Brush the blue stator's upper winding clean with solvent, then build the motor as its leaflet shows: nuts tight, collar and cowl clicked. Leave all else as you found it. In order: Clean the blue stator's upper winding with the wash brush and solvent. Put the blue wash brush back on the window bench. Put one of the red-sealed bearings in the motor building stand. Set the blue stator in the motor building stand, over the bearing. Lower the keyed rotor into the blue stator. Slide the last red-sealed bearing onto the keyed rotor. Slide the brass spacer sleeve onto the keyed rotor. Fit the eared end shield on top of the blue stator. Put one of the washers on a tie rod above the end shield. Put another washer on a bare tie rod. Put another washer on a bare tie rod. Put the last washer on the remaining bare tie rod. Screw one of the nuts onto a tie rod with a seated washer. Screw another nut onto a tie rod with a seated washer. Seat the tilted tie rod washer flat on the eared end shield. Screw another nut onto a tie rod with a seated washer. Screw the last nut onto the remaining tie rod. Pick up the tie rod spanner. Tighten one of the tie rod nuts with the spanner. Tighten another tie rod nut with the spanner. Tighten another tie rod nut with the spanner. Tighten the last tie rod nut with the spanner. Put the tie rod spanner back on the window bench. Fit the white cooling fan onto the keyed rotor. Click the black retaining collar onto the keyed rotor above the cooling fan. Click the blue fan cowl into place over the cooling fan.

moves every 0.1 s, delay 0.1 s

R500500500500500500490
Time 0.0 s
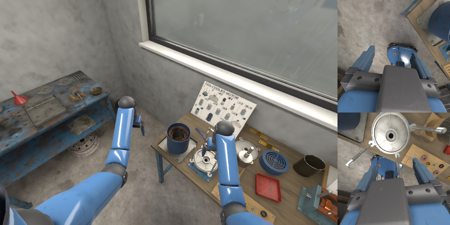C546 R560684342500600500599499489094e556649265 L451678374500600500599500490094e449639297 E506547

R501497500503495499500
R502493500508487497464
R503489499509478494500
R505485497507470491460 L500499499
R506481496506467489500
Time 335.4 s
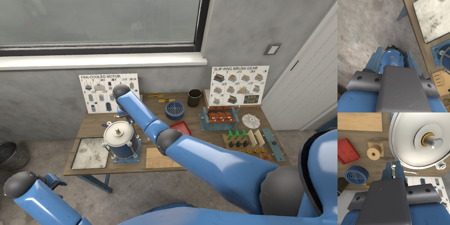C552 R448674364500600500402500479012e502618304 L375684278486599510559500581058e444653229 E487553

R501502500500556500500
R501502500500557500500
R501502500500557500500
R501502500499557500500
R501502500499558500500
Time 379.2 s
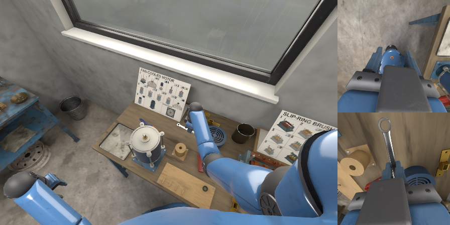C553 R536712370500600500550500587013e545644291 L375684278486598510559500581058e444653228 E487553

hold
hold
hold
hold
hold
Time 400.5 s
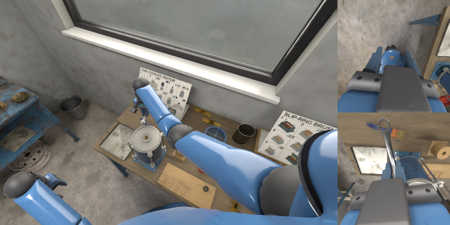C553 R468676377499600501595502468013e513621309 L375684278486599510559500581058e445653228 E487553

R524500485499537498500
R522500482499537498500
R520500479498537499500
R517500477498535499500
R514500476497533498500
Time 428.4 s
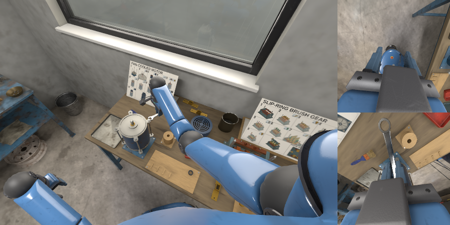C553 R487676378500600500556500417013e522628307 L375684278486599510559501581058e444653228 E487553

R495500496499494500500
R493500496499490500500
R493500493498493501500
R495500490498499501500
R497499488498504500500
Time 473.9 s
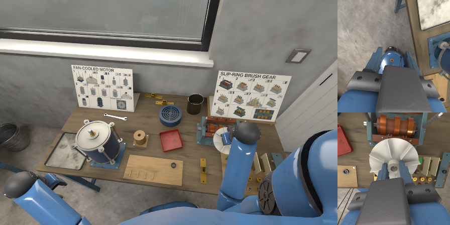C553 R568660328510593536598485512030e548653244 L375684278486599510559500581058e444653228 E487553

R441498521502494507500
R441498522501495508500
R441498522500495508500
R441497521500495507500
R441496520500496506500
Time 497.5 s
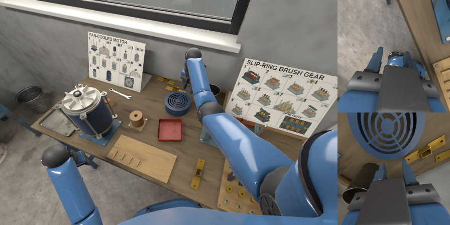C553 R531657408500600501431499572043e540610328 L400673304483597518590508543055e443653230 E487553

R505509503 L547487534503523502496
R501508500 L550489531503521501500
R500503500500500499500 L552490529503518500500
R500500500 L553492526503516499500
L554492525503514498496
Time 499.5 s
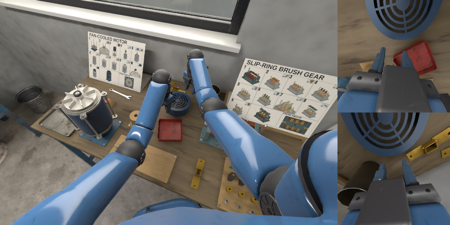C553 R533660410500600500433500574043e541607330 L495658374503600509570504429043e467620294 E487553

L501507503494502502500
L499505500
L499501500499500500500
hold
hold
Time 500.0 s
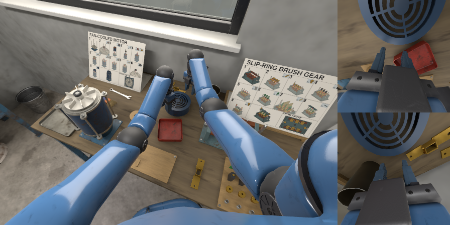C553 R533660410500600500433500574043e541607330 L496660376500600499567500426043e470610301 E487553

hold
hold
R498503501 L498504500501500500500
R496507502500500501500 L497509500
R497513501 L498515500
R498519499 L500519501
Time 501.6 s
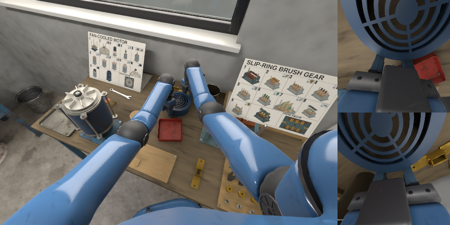C552 R531672408500600501433499574043e540610329 L497673379500600499567500426043e471605304 E487553

R492493494 L506490504
R492492493 L506488503
R492494493
hold
hold
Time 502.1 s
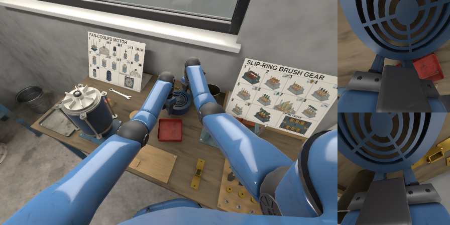C553 R531669408501600502433499574043e540610328 L497670379499600500567500426043e471605304 E487553

hold
R492499494 L505495503
R492496494e497497499 L505491503e503489502
R492491494e497492499 L506487503e503483503
R492485494e498487498 L506482503e503478503
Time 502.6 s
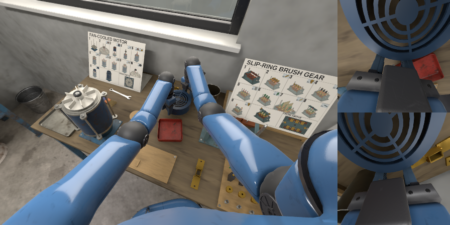C553 R531669408501600502433499574043e540610328 L497670379499600499567500426043e471605303 E487553

R492481493e497484498 L506478503e503475502
R492478494e497482498 L506474503e503474502
R492476494e497482499 L506472503e503475502
R492478494e497483498 L506474503e503475503
R492480494e497483498 L506477503e503474503
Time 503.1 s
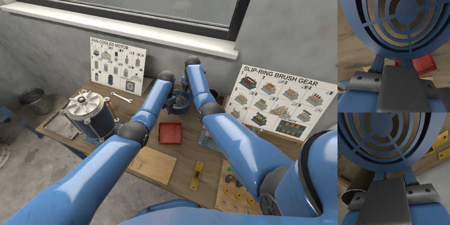C553 R531667408501600502433499574043e540610328 L497668379499600500567500426043e471605304 E487553

R492483494e497483498 L505479503e503474503
R492482494e497483498 L506478503e503474503
R492482494e498483498 L506478503e503474503
R492481494e498483498 L506478503e503474503
R492482494e498483498 L506479503e503474503
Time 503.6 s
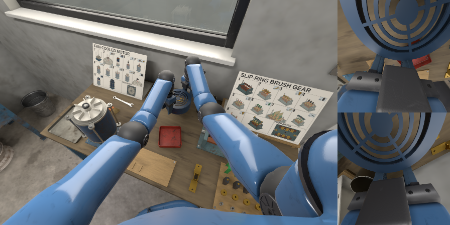C553 R531667408501600502433499574043e540610328 L497668379499600500567500426043e471605303 E487553

R492482494e498483498 L506479503e503474503
R492482494e498483498 L506478503e503474503
R492482494e498483498 L506478503e503474503
R492480494e498483498 L506477503e503474503
R492480494e498483498 L506477503e503474503
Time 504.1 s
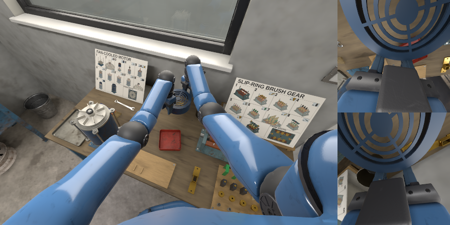C553 R531667408501600502433499574043e540610328 L497668379499600500567500426043e471605303 E487553

R492481493e498483498 L506478503e503474503
R492481493e498482498 L506478503e503473503
R492480494e498481499 L506477503e503473503
R492481494e498481499 L506477503e503473503
R492481494e498481499 L505477503e503473503
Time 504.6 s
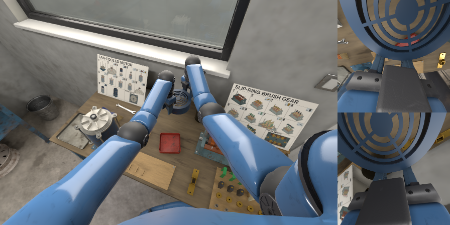C553 R531667408501600502433499574043e540610328 L497668379500600500567500426043e471605303 E487553

R492481494e498481499 L506477503e503473503
R492480494e498482499 L506476504e503473503
R492482494e498483498 L506478503e503474503
R492482494e498483498 L506478503e503474503
R492483493e498483498 L506480503e503474503
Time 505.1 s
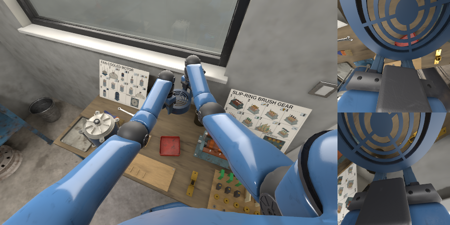C553 R531667408501600502433499574043e540610328 L497668379499600500567500426043e471605303 E487553

R492486494e498483498 L506483503e503473503
R492491494e498488498 L506488503e503478503
Re498495499 Le503486503
hold
R492500494 L506496504
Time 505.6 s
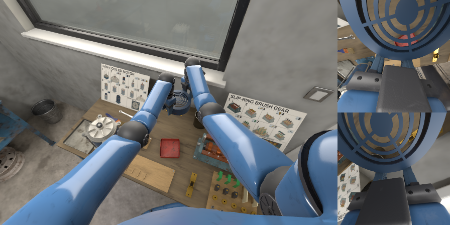C553 R531669408501600502433499574043e540610328 L497670379500600500567500426043e471605304 E487553

hold
hold
R488499491498501501500 L501495502501501500500
R484498489498502501500 L495494501501502500500
R479498486498504502500 L489494500501504499500
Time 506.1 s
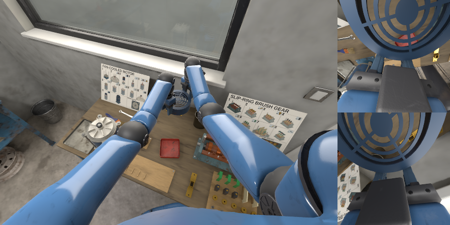C553 R530669408501600502434499575043e540611327 L496670379499600499566500425043e470606303 E487553

R474497484498506502500 L482494500501506499500
R468497481499508501500 L475494499501508500500
R464496478499509501500 L470494498501509500500
R461496477498510502500 L467493497501510500500
R459496476498510502500 L466493497500510500500
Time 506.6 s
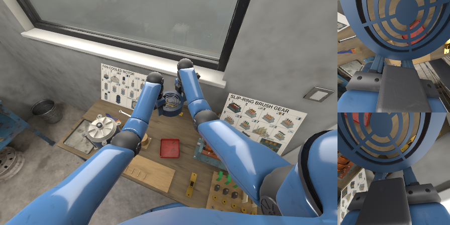C553 R519668401501600502444499583043e535617322 L482669377500600500556500417043e463616299 E487553

R459495476499511501500 L467493497500511500500
R459494477499511501500 L467493498500511500500
R459494477499511501500 L468493498500511500500
R458493477499511502500 L468492498501511500500
R458493477499511502500 L468492498500511500500
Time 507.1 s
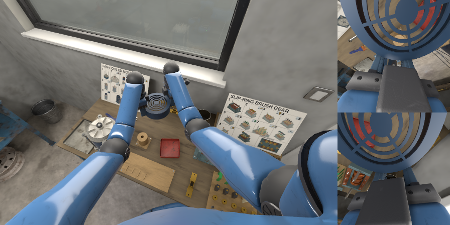C553 R502666391501600501463500593043e527621316 L460666375499600500538500407043e452622296 E487553

R458492478499511501500 L469491498500512500500
R457491478500512501500 L469491498500512499500
R457491478500512501500 L470491498500512499500
R457491479500511501500 L471491498500512500500
R457491479500511501500 L472491498500512500500
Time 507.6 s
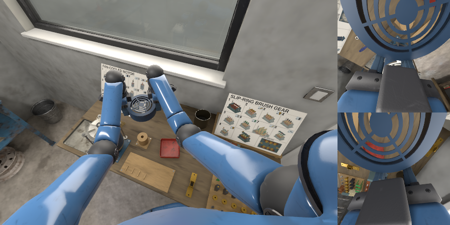C553 R483662381501600500484500599043e518623311 L439662373500600500517500401043e442623296 E487553

R457491478500512501500 L472492496500512499500
R456492478500512501500 L472492495500512499500
R456493477500512501500 L473493494500512499500
R456493477501512502500 L474494493500512499500
R456494477501512501500 L475495492499512499500
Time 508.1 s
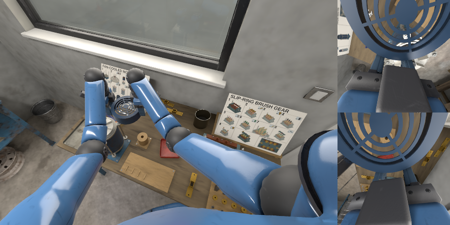C553 R464659369501600499505501600043e509621307 L419659372499600501495501400043e433622295 E487553

R456495476500511501500 L475496490499512499500
R456496476501511501500 L475498488499511499500
R456497475501510501500 L476500486499511499500
R457498475501510501500 L477501485499510499500
R459499477501509501500 L479502484499509499500
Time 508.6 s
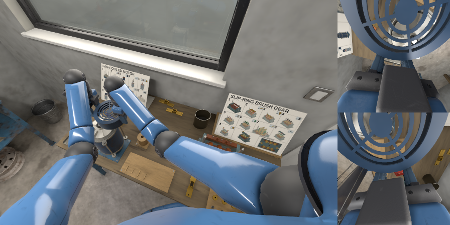C553 R444658356501600499525500597043e499618302 L401658367499600501475501403043e424622293 E487553

R465500480501507501500 L484503484499507499500
R471499484501505501500 L489503486498506498500
R477498489501504501500 L495502489498504498500
R483499494 L500502491498503499500
R488503498 L504506493
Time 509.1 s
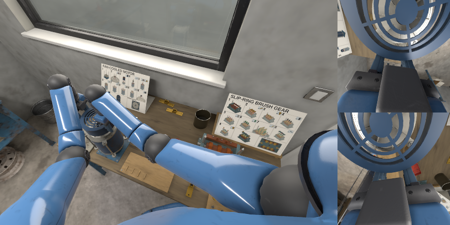C553 R430660346501600500536500593043e492615297 L388659362499600502464501407043e419624290 E487553

R491506501501501501500 L507509495
R493508502 L509512496
R493510502 L509514497
R493510503 L509514497
R494508502 L509512496
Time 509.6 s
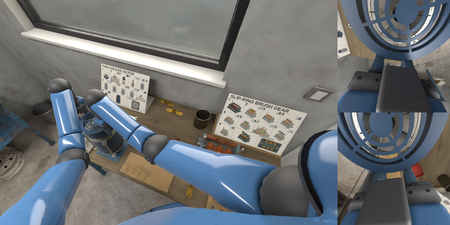C553 R428665344501600499537500593043e491615296 L387664361498600502463501407043e419625288 E487553

R494503502 L509507496
hold
hold
hold
R493498504 L509502498
R492499505500501500500 L508504499498501497500
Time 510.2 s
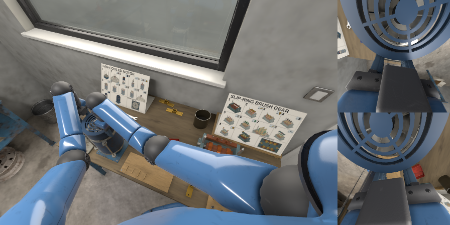C553 R428668344501600499537500593043e491616296 L387667361498600502463501407043e419626288 E487553

R492499505 L508505499
R492499505500500500500 L508506498498500497500
R493500504 L509506497
R493501503 L509505497
R494502502 L510506496
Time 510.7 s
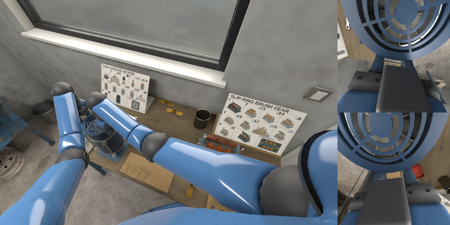C553 R428670345502600498537501593043e490613297 L387670361500600501463501407043e418624289 E487553

R494502502 L510506496
R493502502501501501500 L510506497
R493501503 L509506497
R493503503 L509507497
R493505503 L509509497
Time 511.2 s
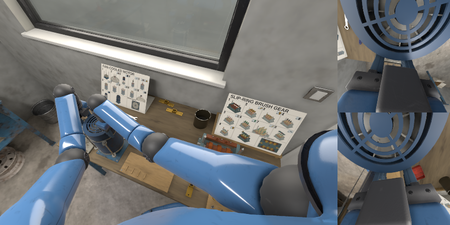C552 R428672346501600499537501593043e490613298 L386672362500600501463501407043e418625289 E487553

R493507503 L509511497
R494507503 L510511497
hold
hold
hold
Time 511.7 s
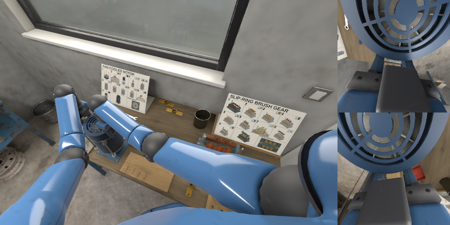C552 R427673346501600499537501593043e490613299 L386673363500600501463501407044e417624290 E487553

hold
hold
R494501503 L509509497
R495500502 L508507497
R498498501 L505506499
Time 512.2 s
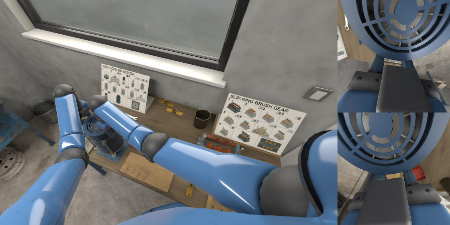C552 R427674346501600499537501593043e490613298 L386673362500600501463501407044e418624290 E487553

R502496500 L502504500
R505496498 L498502501
R510497496 L493500502
R516495494501500501500 L490496503501500501500
R520493493503500503500 L488494502503500501500
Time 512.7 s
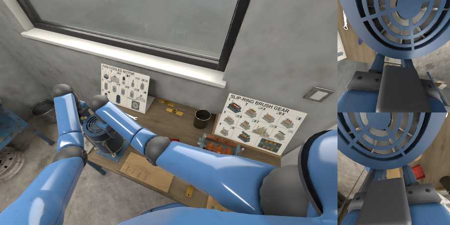C553 R431672344501600500537500593043e493617296 L385673362501600500463500407043e417623290 E487553

R525494493505500506500 L486491493505500502500
R531494494508500509500 L486490481506500504500
R538495495510500512500 L488490468507500505500
R544495495511500514500 L490488459507499504500
R547494491513500515500 L499488458506499504500
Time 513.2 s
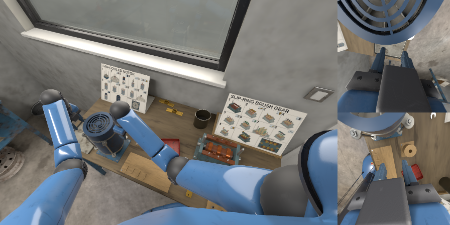C553 R447669341484598513538494592043e511637285 L377669353495599510463508408043e417630281 E487553

R546492486515500517500 L507489462506500504500
R534489476515500517500 L511492471505500503500
R520487466513500515500 L511494480503500502500
R508490466 L506497490
R502494472499500499500
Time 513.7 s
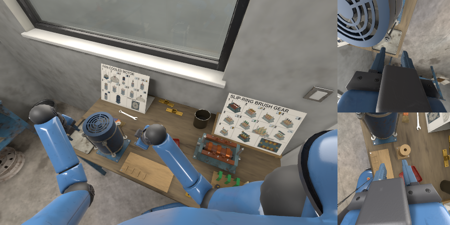C552 R465663329458583536541482589043e539652262 L380663337489597520462515408043e422642265 E487553

R499498485
R498500497498500498500 L499502502
R500501500
hold
hold
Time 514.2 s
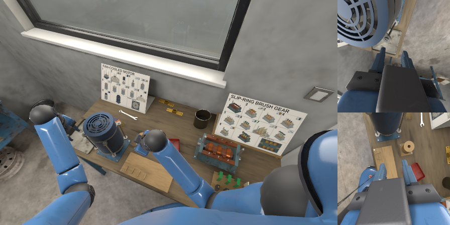C553 R466662323460585534541483590043e542652258 L381664337490598519462514408043e424643264 E487553

R500499499
L500500499
R498499500
L500501500
R500500500
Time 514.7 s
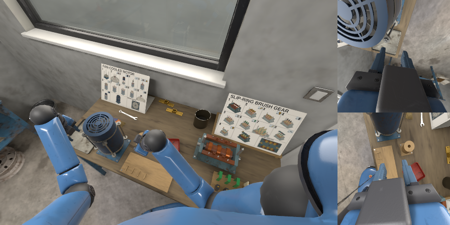C553 R465662323460585534541483590043e541652259 L381664337490598519462514408043e423643264 E487553

hold
hold
hold
hold
hold
hold
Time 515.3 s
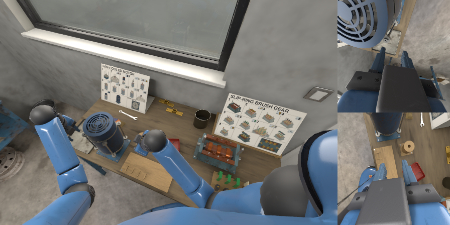C553 R465662323460585534541483590043e541652259 L381664337490598519462514408043e423643264 E487553

hold
hold
hold
hold
hold
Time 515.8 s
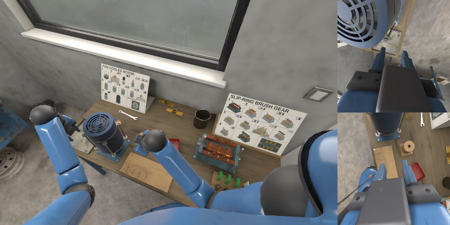C553 R465662323460585534541483590043e541652258 L381664337490598519462514408043e423643264 E487553

hold
hold
hold
hold
hold
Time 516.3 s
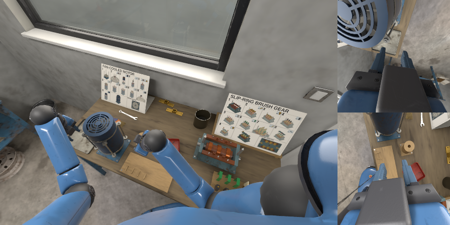C553 R465662323460585534541483590043e541652258 L381664337490598519462514408043e423643264 E487553

done
